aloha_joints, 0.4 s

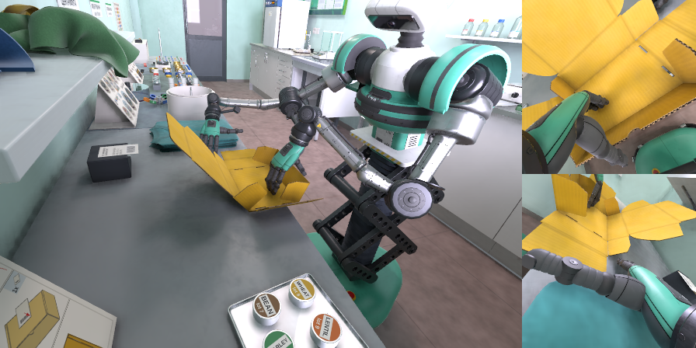R joints 48 30 -9 52 74 -89 -86, 571 -315 765, 3 14 -99, 26 95 14, 96, tips 122 1 32, 26 141 100, 4 153 102, -18 145 97, -39 122 87. L joints 33 15 -45 117 16 -110 52, 398 24 816, -32 -1 -95, -95 -3 32, 96, tips 15 12 123, 21 -105 125, 4 -106 125, -13 -107 121, -28 -104 102. Torso joints 224. Base. Camera 733 662 1244, -31 -81 -50, -95 32 7
[0.584, 0.270, -0.787, 2.036, 0.287, -1.925, 0.912, 1.00, 0.015, 0.012, 0.123, 0.021, -0.105, 0.125, 0.004, -0.106, 0.125, -0.013, -0.107, 0.121, -0.028, -0.104, 0.102, 0.830, 0.528, -0.162, 0.899, 1.298, -1.548, -1.508, 1.00, 0.122, 0.001, 0.032, 0.026, 0.141, 0.100, 0.004, 0.153, 0.102, -0.018, 0.145, 0.097, -0.039, 0.122, 0.087, 0.224, 0.000, 0.000, 0.000]

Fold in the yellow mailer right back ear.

[0.581, 0.265, -0.776, 2.003, 0.311, -1.920, 0.900, 0.99, 0.015, 0.012, 0.123, 0.021, -0.105, 0.124, 0.004, -0.128, 0.120, -0.013, -0.106, 0.121, -0.029, -0.105, 0.102, 0.815, 0.493, -0.188, 0.952, 1.283, -1.546, -1.488, 1.00, 0.122, 0.001, 0.031, 0.026, 0.142, 0.098, 0.004, 0.153, 0.102, -0.018, 0.145, 0.097, -0.039, 0.123, 0.085, 0.223, 0.000, 0.000, 0.000]
